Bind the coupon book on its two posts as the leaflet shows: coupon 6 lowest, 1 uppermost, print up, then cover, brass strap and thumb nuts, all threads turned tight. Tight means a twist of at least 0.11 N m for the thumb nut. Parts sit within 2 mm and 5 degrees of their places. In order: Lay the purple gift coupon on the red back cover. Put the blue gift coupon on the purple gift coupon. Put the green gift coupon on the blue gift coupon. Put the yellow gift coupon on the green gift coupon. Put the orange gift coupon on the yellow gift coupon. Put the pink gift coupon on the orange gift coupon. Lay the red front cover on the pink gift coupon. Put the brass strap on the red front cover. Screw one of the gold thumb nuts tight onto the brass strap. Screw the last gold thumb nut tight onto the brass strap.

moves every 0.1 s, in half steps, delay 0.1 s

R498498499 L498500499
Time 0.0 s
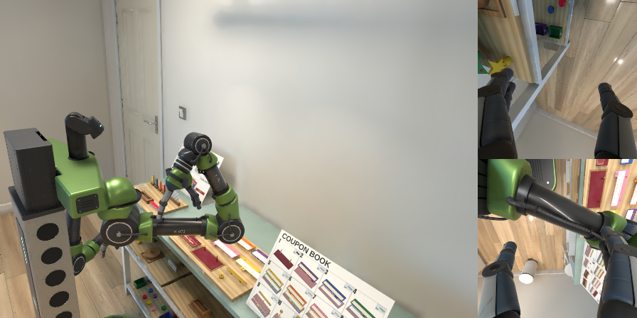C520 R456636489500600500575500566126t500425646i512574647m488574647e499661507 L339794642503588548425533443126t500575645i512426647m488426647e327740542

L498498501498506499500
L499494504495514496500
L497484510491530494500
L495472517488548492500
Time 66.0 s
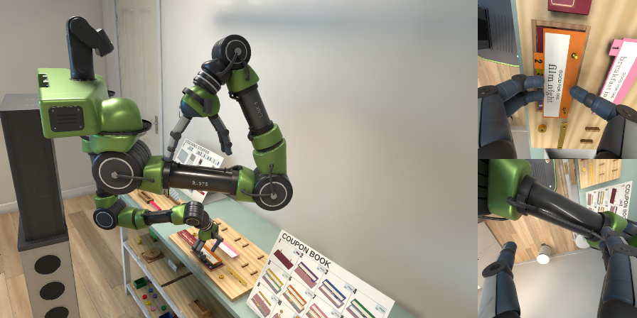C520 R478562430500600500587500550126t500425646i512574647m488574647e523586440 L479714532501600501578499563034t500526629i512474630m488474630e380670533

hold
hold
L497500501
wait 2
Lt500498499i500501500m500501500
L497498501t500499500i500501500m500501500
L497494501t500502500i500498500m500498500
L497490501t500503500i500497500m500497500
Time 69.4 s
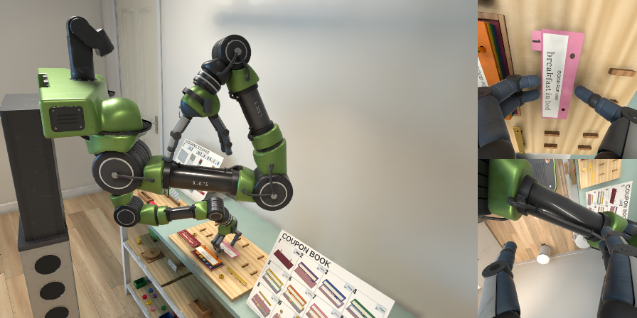C520 R478562430500600500587500550126t500425646i512574647m488574647e523586440 L499717548500600500578500563047t500533630i512468631m488468631e398667534

Lt500495500i500505500m500505500
Lt500495500i500505500m500505500
Lt500495500i500505500m500505500
Lt500499499i500501500m500501500
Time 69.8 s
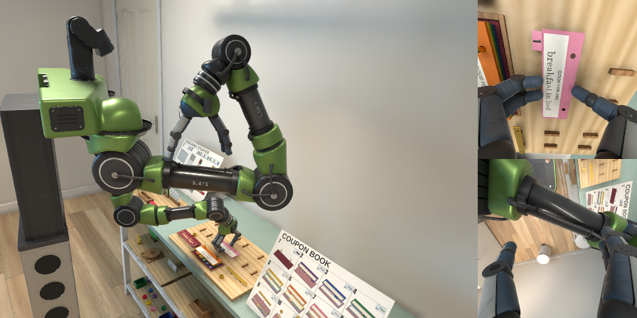C520 R478562430500600500587500550126t500425646i512574647m488574647e523586440 L499717548500600500578500563037t500528630i512473631m488473631e398667534

Lt500498498i500501499m500501499
Lt500497498i500502499m500502499
L497500501t500496499i500503499m500503499
L497494501
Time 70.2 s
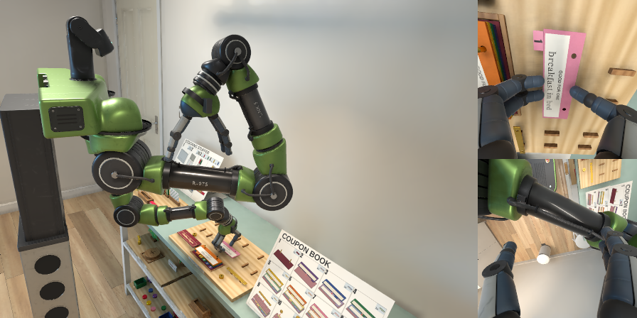C520 R478562430500600500587500550126t500425646i512574647m488574647e523586440 L499717548500600500578500563034t500526629i512474630m488474630e398667534

L496486499
L493468496
L484454487
L457446467
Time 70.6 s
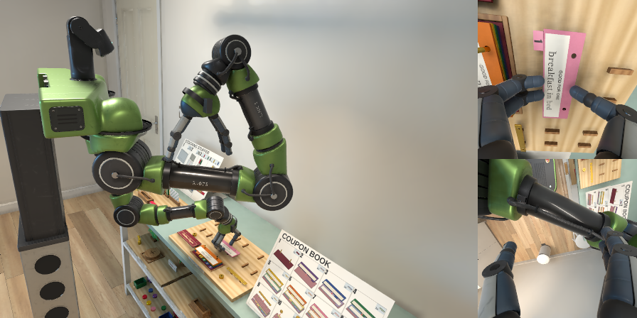C520 R478562430500600500587500550126t500425646i512574647m488574647e523586440 L498715548500600500578500563034t500526629i512474630m488474630e398667534

L431448445
L412464431501500498500
L406486427
L424508444
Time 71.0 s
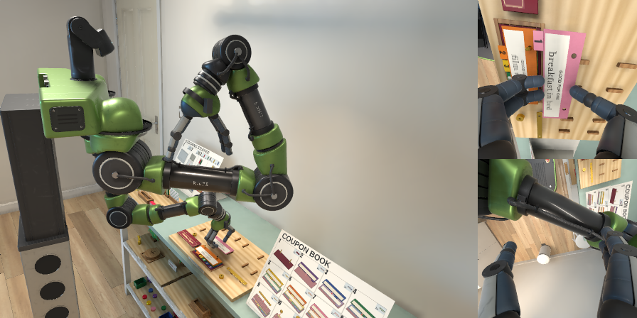C520 R478562430500600500587500550126t500425646i512574647m488574647e523586440 L489707541501600501578499563034t500526629i512474630m488475630e390669533

L450522463
L474520481
hold
hold
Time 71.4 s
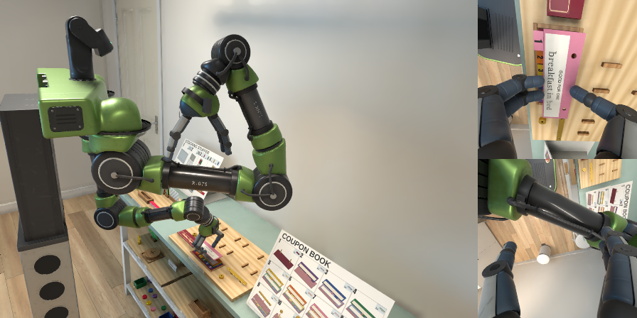C520 R477561430500600500587500550126t500425646i512574647m488574647e523586440 L479709533501600501578498563034t500526629i512474630m488475630e381670533

hold
hold
L496500502
L498502503
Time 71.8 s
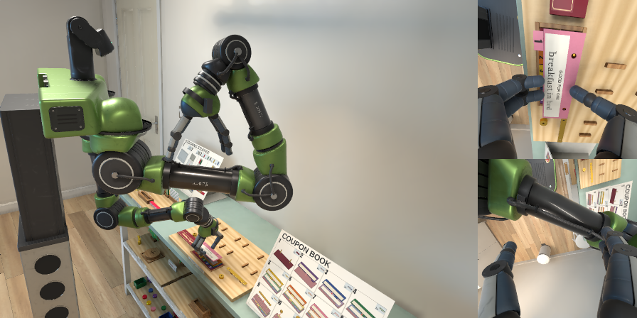C520 R478562430500600500587500550126t500425646i512574647m488574647e523586440 L479709532501600501578499563034t500526629i512474630m488475630e380670533

L499506502
L499508502
L498510499
L497512501
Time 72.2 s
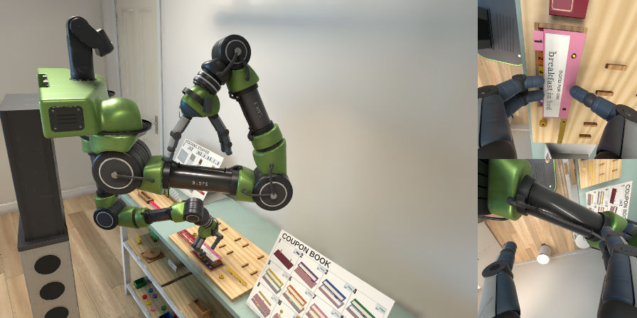C520 R478562430500600500587500550126t500425646i512574647m488574647e523586440 L479710533501600501578499563034t500526629i512474630m488475630e380670533

L497512501
L497510501
L497506501
hold
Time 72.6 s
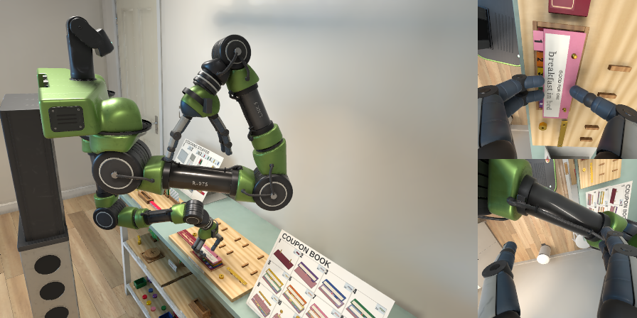C520 R478562430500600500587500550126t500425646i512574647m488574647e523586440 L479713533501600501578499563034t500526629i512474630m488475630e380670533

hold
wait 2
L499502502
hold
L498502503
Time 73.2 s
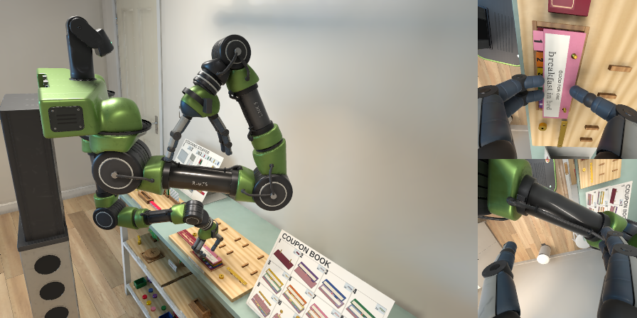C520 R477562430500600500587500550126t500425646i512574647m488574647e523586440 L479713533501600501578498563034t500526629i512474631m488474631e380670533

L496498502
hold
L494498498
L495498497
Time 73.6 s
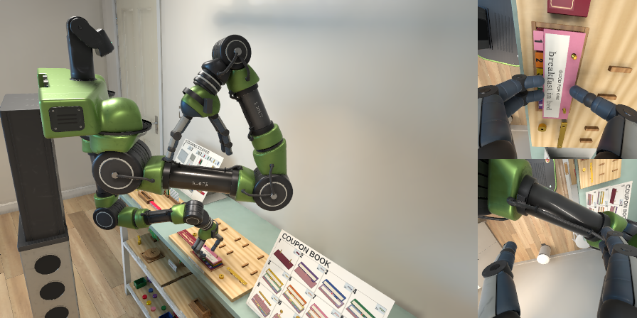C520 R478562430500600500587500550126t500425646i512574647m488574647e523586440 L479713533501600501578499563034t500526629i512474631m488474631e380670533

L498498496
L501498498
L503500499
L501500503
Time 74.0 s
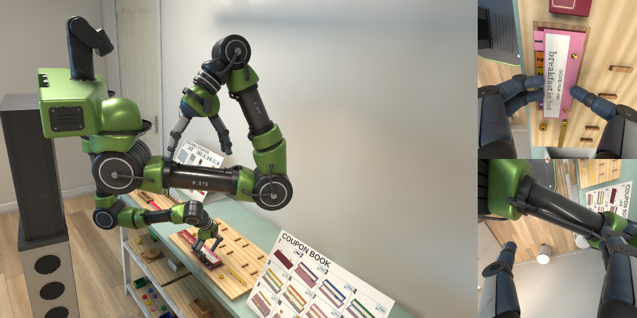C520 R478562430500600500587500550126t500425646i512574647m488574647e523586440 L479713532501600501578499563034t500526629i512475631m488475631e380670533

hold
hold
L494500501
hold
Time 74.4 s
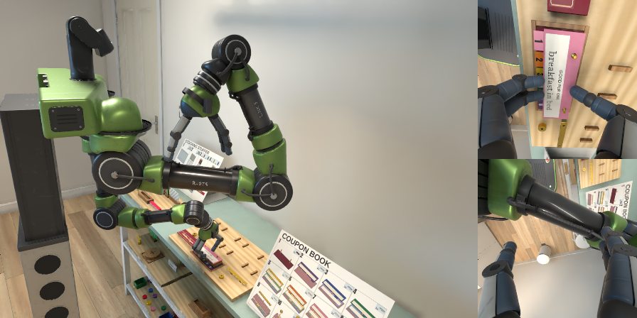C520 R478562430500600500587500550126t500425646i512574647m488574647e523586440 L479713533501600501578499563034t500526629i512475631m488475631e380670533

hold
hold
L498502499
L497504501
L497506501
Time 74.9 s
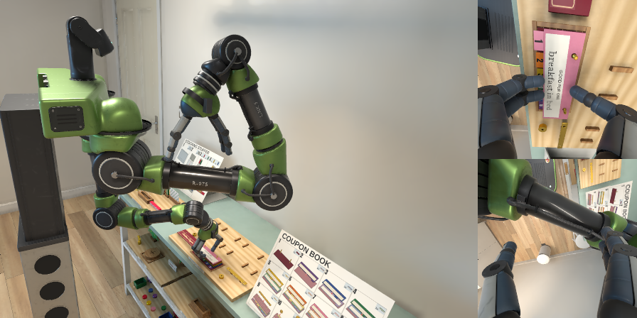C520 R478562430500600500587500550126t500425646i512574647m488574647e523586440 L479713533501600501578499563034t500526629i512475631m488475631e380670533

hold
L497502501
hold
hold
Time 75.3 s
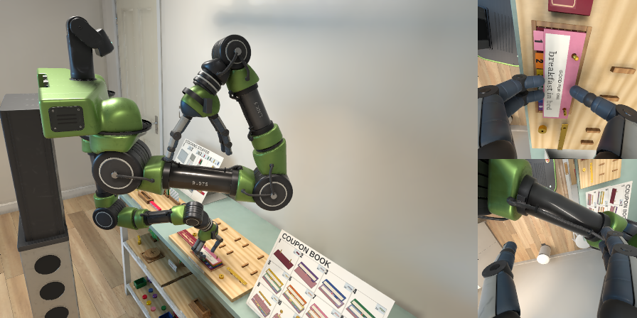C520 R478562430500600500587500550126t500425646i512574647m488574647e523586440 L479714533501600501578499563034t500526629i512475631m488475631e380670533

Lt500495498i500503499m500503499
Lt500497499i500502500m500502500
Lt500501500i500501500m500501500
L497496501t500502500i500498500m500498500
L497494501t500503500i500497500m500497500
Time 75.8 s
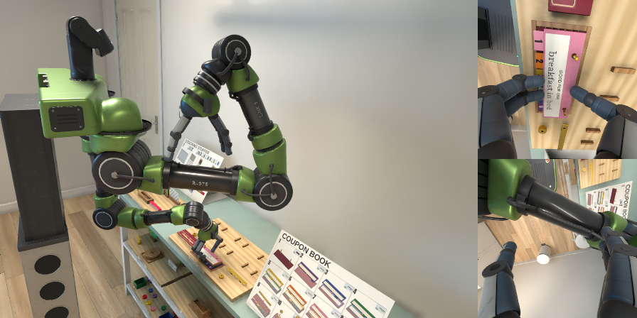C520 R478562430500600500587500550126t500425646i512574647m488574647e523586440 L479714533501600501578499563034t500526629i512475631m488475631e380670533

L496484502t500506500i500493500m500493500
L493468507
L478458526t500504500
L455456554
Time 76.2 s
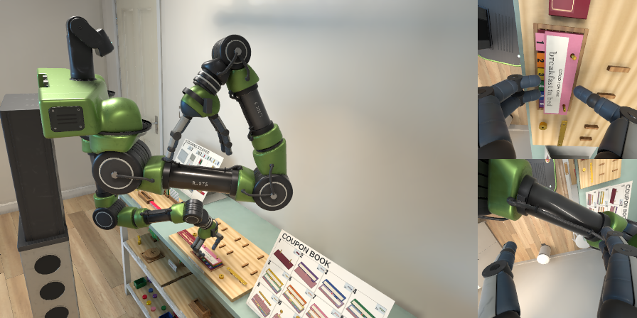C520 R478562430500600500587500550126t500425646i512574647m488574647e523586440 L478711533501600501578499563046t500532629i512469631m488469631e379670533

L434468583
L417484606
L411500611499500502500
L414516606
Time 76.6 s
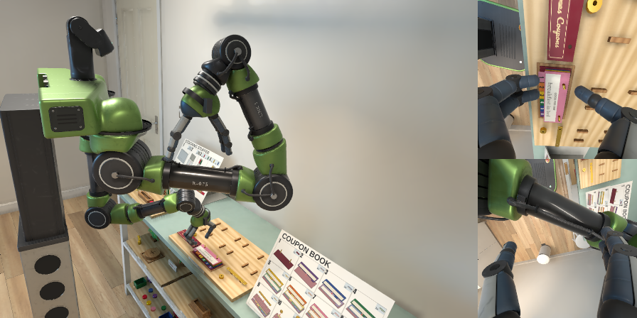C520 R477562430500600500587500550126t500425646i512574647m488574647e523586440 L468706547501600500578499563048t500533629i512468631m488468631e371670534

L429526587
L450532563
L469528537
L484518518
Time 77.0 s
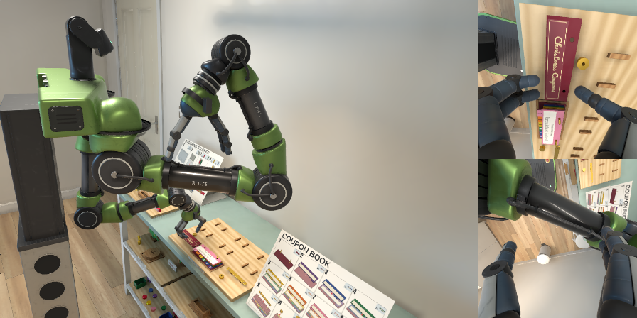C520 R477561430500600500587500550126t500425646i512574647m488574647e523586440 L458710560500600499578500563048t500533629i512468631m488468631e361669531

hold
hold
hold
hold
L500508500
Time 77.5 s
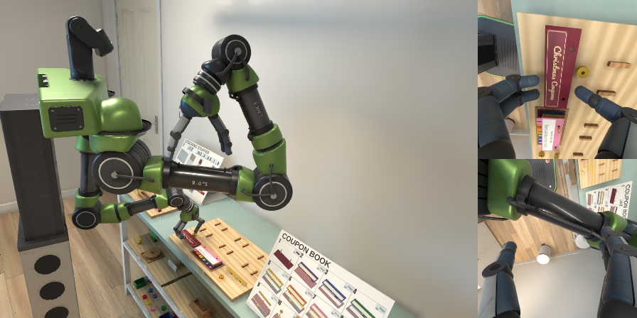C520 R477562430500600500587500550126t500425646i512574647m488574647e523586440 L456712563500600500578500563048t500533629i512468631m488468631e359669530

L500518500
L499522502
L499522502
L497518501
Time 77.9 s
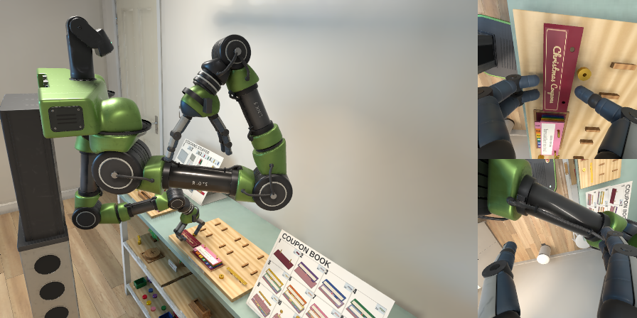C520 R478562430500600500587500550126t500425646i512574647m488574647e523586440 L456715563500600500578500563048t500533629i512468631m488468631e359669530

L497512501
L497506501500500500500
hold
hold
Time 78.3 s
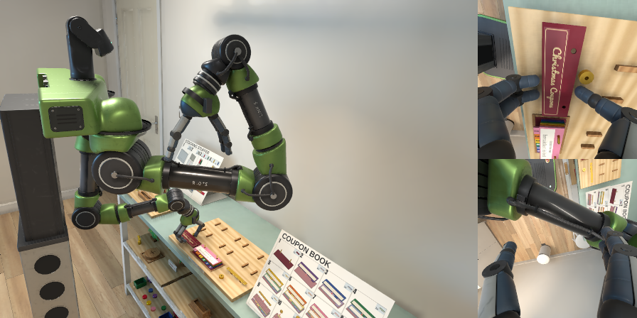C520 R477562430500600500587500550126t500425646i512574647m488574647e523586440 L456717563500600500578500563048t500533629i512468631m488468631e359669530

hold
Lt500495500i500505500m500505500
L498498499
Lt500495500i500505500m500505500
Lt500495500i500505500m500505500
Lt500495500i500505500m500505500
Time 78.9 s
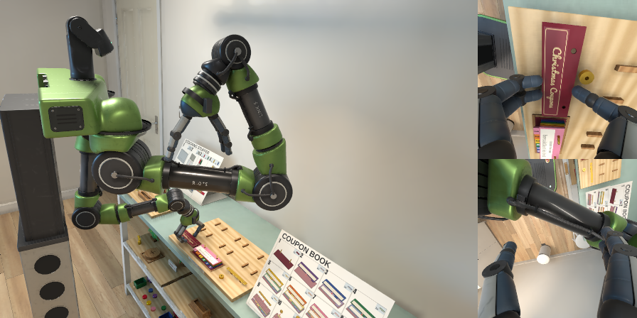C520 R477562430500600500587500550126t500425646i512574647m488574647e523586440 L456717563500600500578500563039t500529630i512472631m488472631e359669530

Lt500499500i500501500m500501500
Lt500499499i500501499m500501499
Lt500498498i500502498m500502498
L499498502t500496498i500504498m500504498
L497492501i500504499m500504499
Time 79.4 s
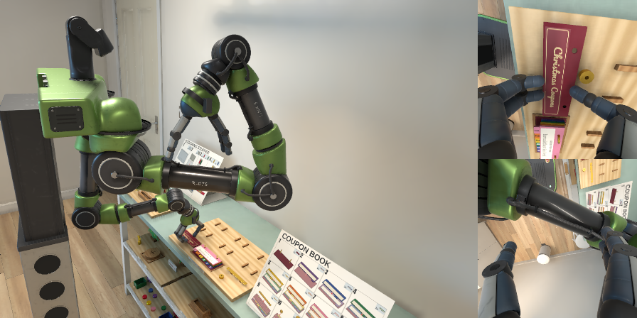C520 R477562430500600500587500550126t500425646i512574647m488574647e523586440 L456717563500600500578500563034t500526629i512474631m488474631e359669530

L499478497
L503460492
L519448474
L541446443
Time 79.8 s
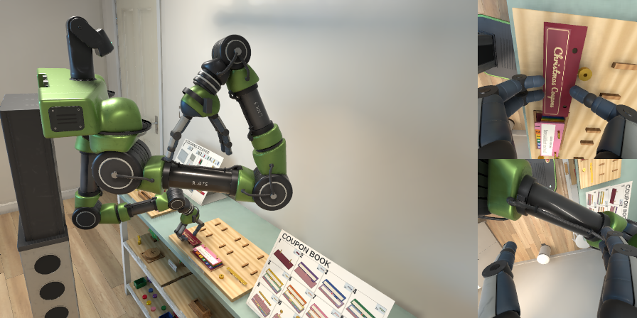C520 R478562431500600500587500550126t500425646i512574647m488574647e523586440 L456715563500600500578500563034t500526629i512474631m488474631e359669530

L566454414
L580472392501500498500
L584488385
L582502389
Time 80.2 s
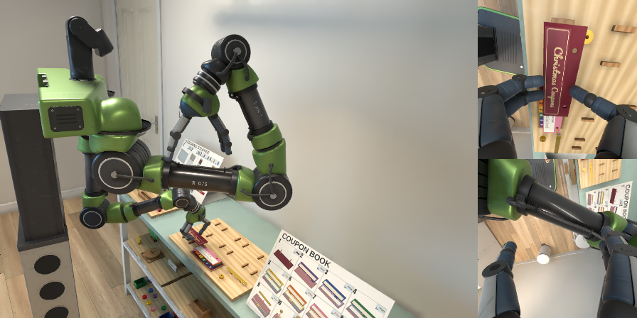C520 R477561431500600500587500550126t500425646i512574647m488574647e523586440 L466706550500600501578499563034t500526629i512475631m488475631e368670533

L568512406
L549520432
L526520460
L512512482
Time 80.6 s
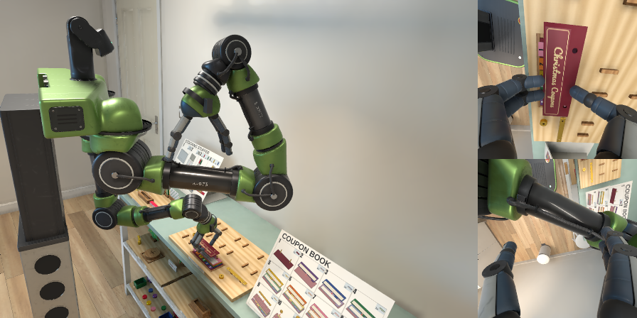C520 R478562430500600500587500550126t500425646i512574647m488574647e523586440 L478708534500600501578499563034t500526629i512475631m488475631e380670533

hold
hold
hold
hold
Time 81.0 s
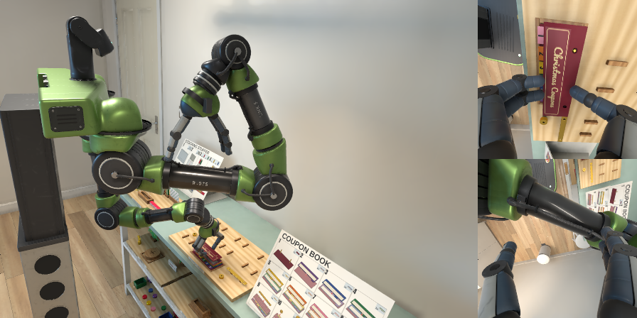C520 R478562430500600500587500550126t500425646i512574647m488574647e523586440 L480710531501600501578499563034t500526629i512475631m488475631e381670532

L497500501
L499502502
L499506502
L499508502
L497510501501500498500
L497512501
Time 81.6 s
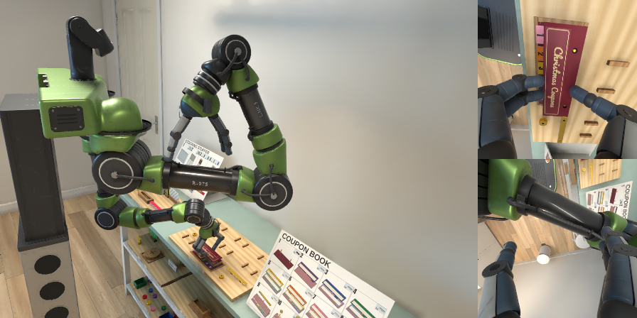C520 R478562430500600500587500550126t500425646i512574647m488574647e523586440 L480711531501600501578499563034t500526629i512475631m488475631e381670532

L497514501
L498512499
L497510501
L497506501
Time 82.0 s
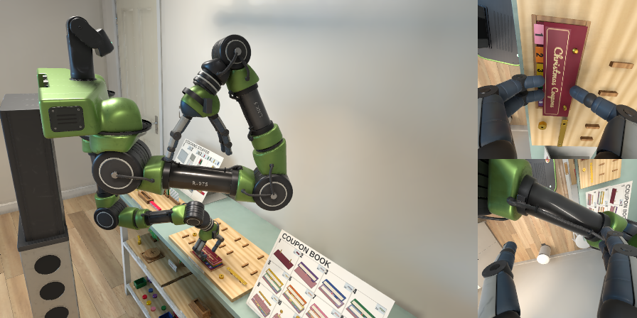C520 R478562430500600500587500550126t500425646i512574647m488574647e523586440 L480713531501600501578498563034t500526629i512475631m488475631e381670533

L497504501
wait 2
Lt500498499i500502499m500502499
L497498501t500499500i500500501m500500501
L497496501t500502500i500498500m500498500
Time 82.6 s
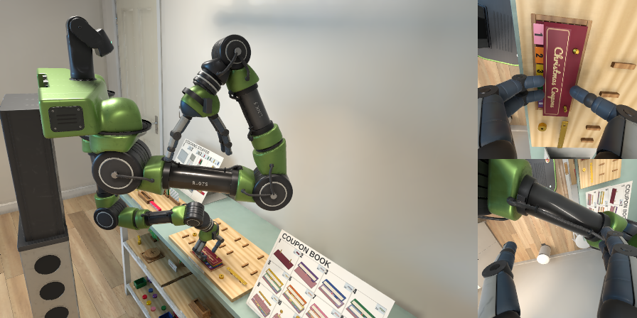C520 R477562430500600500587500550126t500425646i512574647m488574647e523586440 L480714531501600501578498563034t500526629i512475630m488475630e381670533

L498490499t500503500i500497500m500497500
L504476493t500506500i500494500m500494500
L515462484t500505500
L541458462
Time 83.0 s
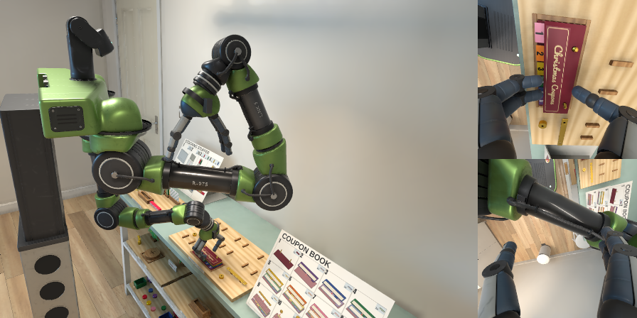C520 R478562430500600500587500550126t500425646i512574647m488574647e523586440 L481711531501600501578498563042t500530629i512471631m488471631e381670532

L569462438499500502500t500502501i500498500m500498500
L593478415
L605494404
L605510404
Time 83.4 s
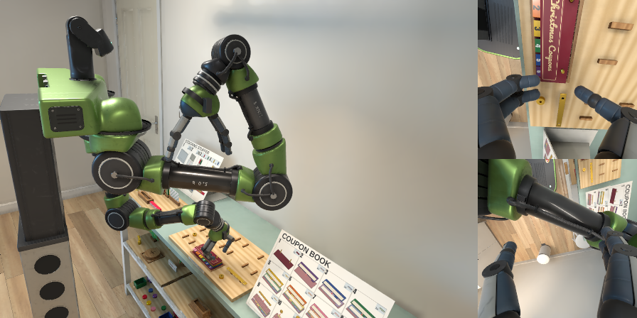C520 R477561430500600500587500550126t500425646i512574647m488574647e523586440 L490706522501600501578499563047t500533630i512468631m488468631e393668529

L595522412497500501500
L570532433
L546534456
L521526478
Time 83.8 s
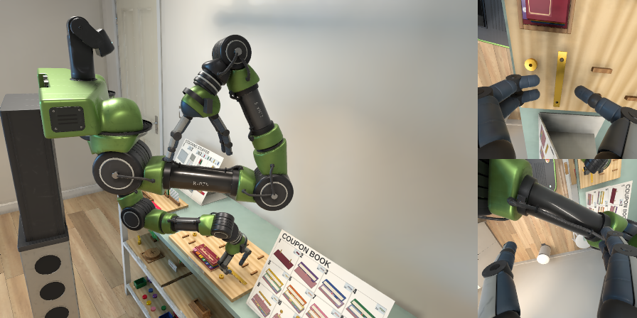C520 R478562430500600500587500550126t500425646i512574647m488574647e523586440 L508711506499600501578500563048t500533630i512468631m488468631e411662522

hold
hold
hold
hold
L497500505t500492500i500508500m500508500
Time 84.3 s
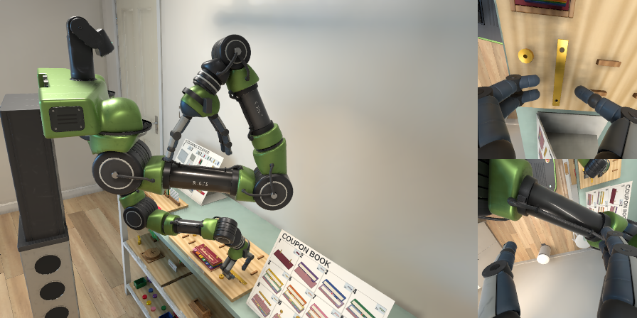C520 R477562430500600500587500550126t500425646i512574647m488574647e523586440 L510713504500600500578500563048t500533630i512468631m488468631e414660520

L496500507t500488500i500512500m500512500
L496504507t500488500i500512500m500512500
L497508505t500497499i500502499m500502499
L498514503t500491495i500506497m500506497
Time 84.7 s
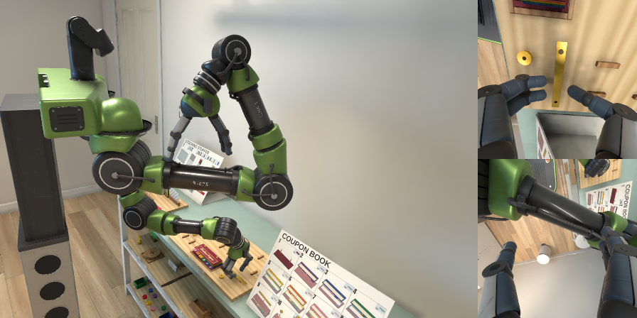C520 R478562430500600500587500550126t500425646i512574647m488574647e523586440 L510714505500600500578500563026t500522630i512479631m488479631e414660521

L497516501t500498499i500502499m500502499
L497514501t500492496i500507498m500507498
L497510501t500489495i500509497m500509497
L497506501t500501501i500499501m500499501
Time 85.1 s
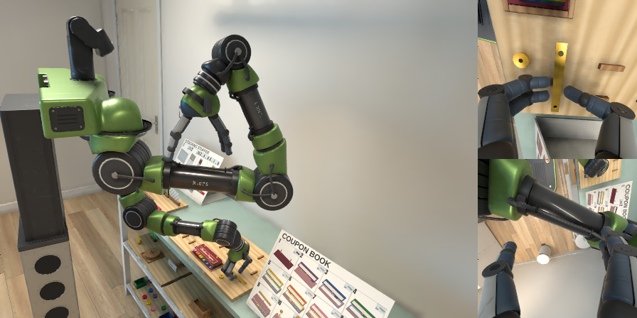C520 R478562430500600500587500550126t500425646i512574647m488574647e523586440 L510716505500600500578500563015t500515626i512483629m488483629e414660521

Lt500498501i500502500m500502500
Lt500507505i500497503m500497503
hold
hold
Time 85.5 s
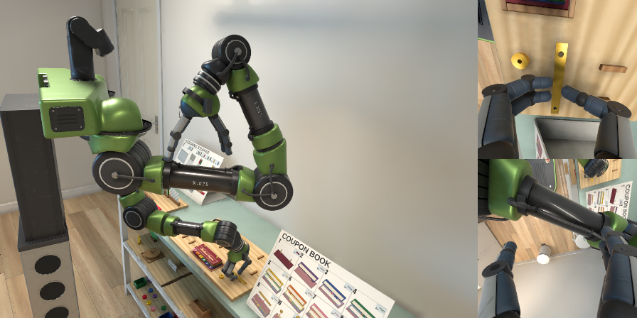C520 R478562430500600500587500550126t500425646i512574647m488574647e523586440 L510717505500600500578500563013t500515628i512485630m488485630e414660521

Lt500497501i500503501m500503501
Li500505500m500505500
Lt500495500i500505500m500505500
Lt500495500i500505500m500505500
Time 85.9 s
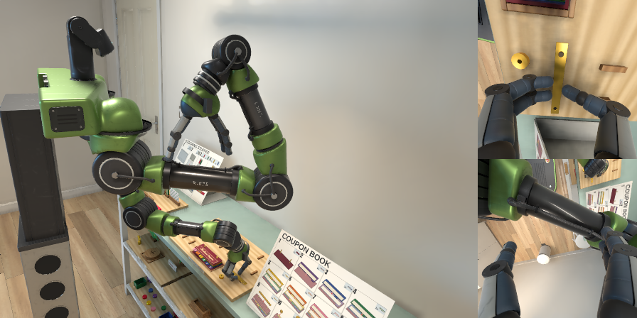C520 R478562430500600500587500550126t500425646i512574647m488574647e523586440 L510717505500600500578500563012t500515630i512486631m488486631e413660521

Lt500495500i500505500m500505500
Lt500499500i500501500m500501500
Lt500499498i500502498m500502498
Lt500497497i500503497m500503497
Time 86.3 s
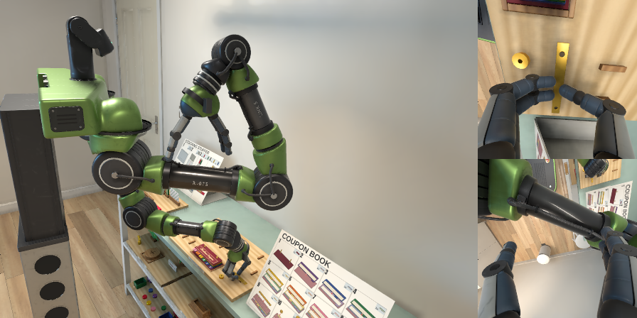C520 R477562430500600500587500550126t500425646i512574647m488574647e523586440 L510717505500600500578500563005t500511630i512489631m488489631e413660521

hold
L497492501m500503499
L497484501i500503499
L492466505t500496498
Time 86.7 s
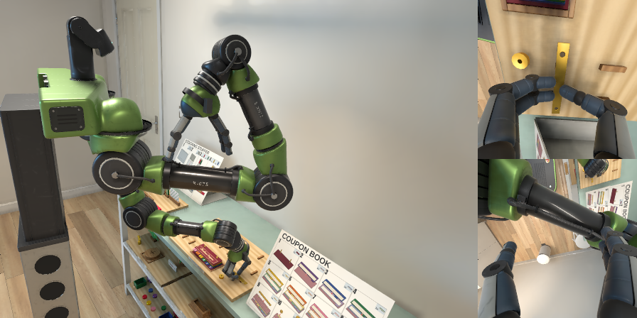C520 R478562430500600500587500550126t500425646i512574647m488574647e523586440 L510717505500600500578500563005t500511629i512490630m488490631e413660521

L484452514
L459446540501500498500
L434448569
L410462594
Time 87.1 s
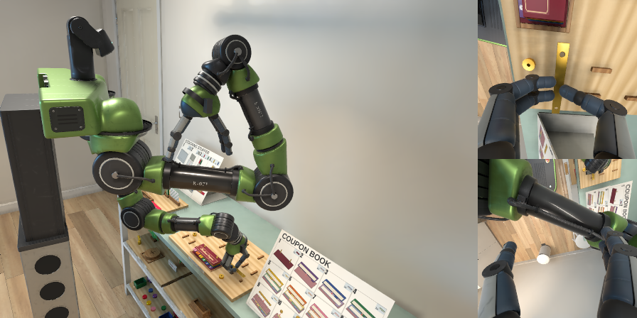C520 R478562430500600500587500550126t500425646i512574647m488574647e523586440 L506709509500600500578500563005t500511629i512489631m488490631e411662522

L397480607
L395498606
L404508597501500498500
L426518574
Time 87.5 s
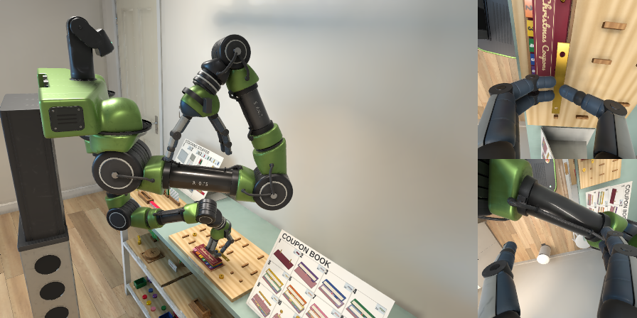C520 R477561431500600500587500550126t500425646i512574647m488574647e523586440 L490706526501600500578499563005t500511629i512489631m488489631e394668529

L450522551
L474518526
L488510511
L495504504502500501500
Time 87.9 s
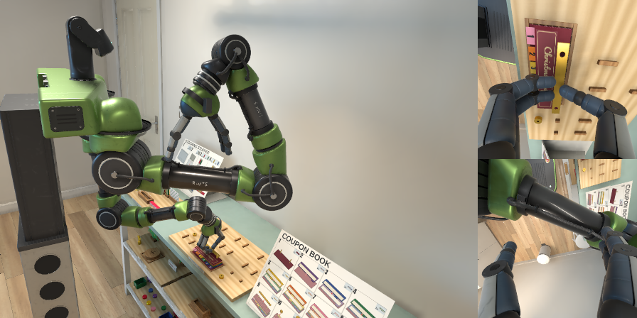C520 R477562430500600500587500550126t500425646i512574647m488574647e523586440 L482709534502600500578498562005t500511629i512489631m488489631e383670533

hold
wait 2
L496500502
hold
L496504502
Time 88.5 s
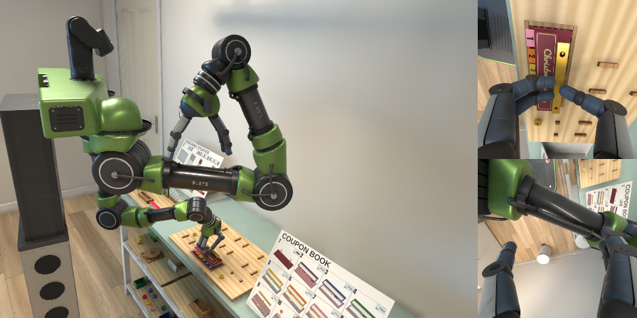C520 R478562430500600500587500550126t500425646i512574647m488574647e523586440 L482710535501600501578498562005t500511629i512489631m488489631e383670533

L499506502
L497510501
L497512501
L497512501
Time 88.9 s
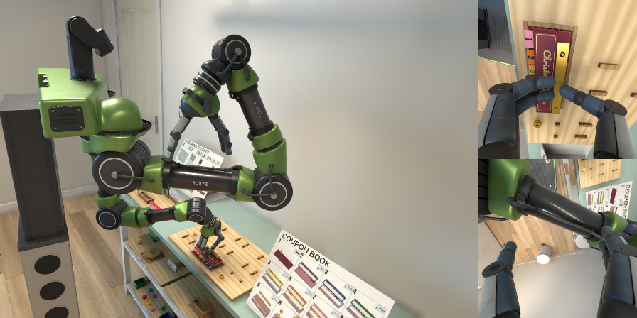C520 R478562430500600500587500550126t500425646i512574647m488574647e523586440 L482711535501600501578498562005t500511629i512489631m488489631e383670533

L497512501
hold
hold
hold
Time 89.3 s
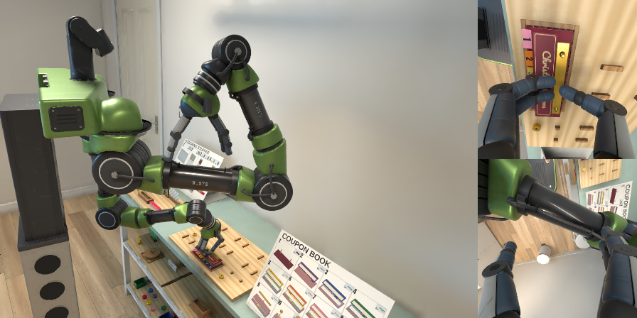C520 R478562430500600500587500550126t500425646i512574647m488574647e523586440 L482713535501600501578498562005t500511629i512489631m488489631e382670533

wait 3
L499498502
L501498503
L499498502
L496498502
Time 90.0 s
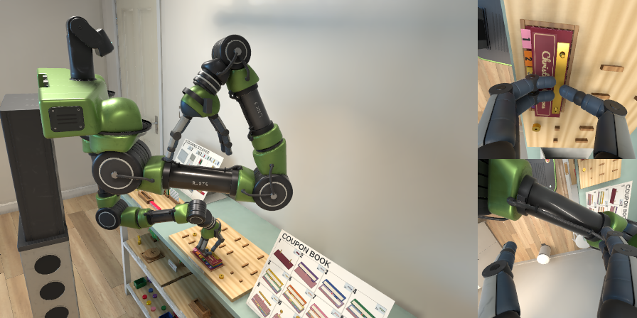C520 R478562430500600500587500550126t500425646i512574647m488574647e523586440 L482713535501600501578498562005t500511629i512489631m488489631e382670533

L496498499
L494498498
L495498497
L498500496
L501500498
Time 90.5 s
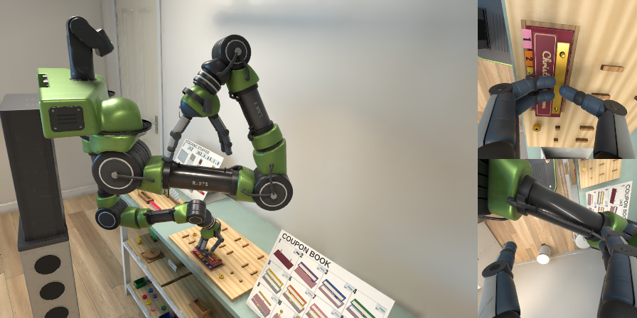C520 R478562430500600500587500550126t500425646i512574647m488574647e523586440 L482713535501600501578498563005t500511629i512490631m488490631e382670533

hold
L501498503
hold
L498500503
